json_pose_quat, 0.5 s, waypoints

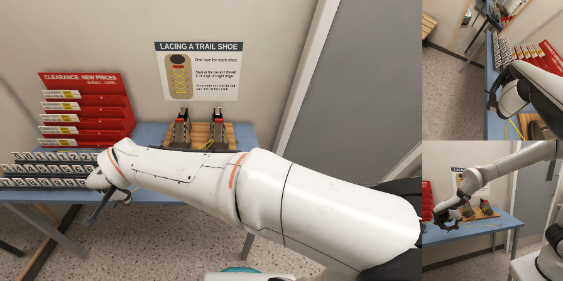R 332 465 82, 14 -1 -99, 39 92 4, 0, tips 24 57 155, 27 74 157, 10 64 89, -15 61 80, -31 59 73. Base. Camera 26 159 587, 78 1 -63, 2 -100 0
{"arm": {"position": [0.332, 0.465, 0.082], "rotation": [0.069, 0.199, 0.977, 0.008], "gripper": 0.000, "thumb": [0.024, 0.057, 0.155], "index": [0.027, 0.074, 0.157], "middle": [0.010, 0.064, 0.089], "ring": [-0.015, 0.061, 0.080], "little": [-0.031, 0.059, 0.073]}, "base": [0.000, 0.000, 0.000]}

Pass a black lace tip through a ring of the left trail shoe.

{"arm": {"position": [0.348, 0.462, 0.095], "rotation": [0.052, 0.390, 0.919, 0.009], "thumb": [0.027, 0.078, 0.143], "index": [0.030, 0.055, 0.145], "ring": [-0.015, 0.062, 0.079]}, "base": [0.000, 0.000, 0.001]}
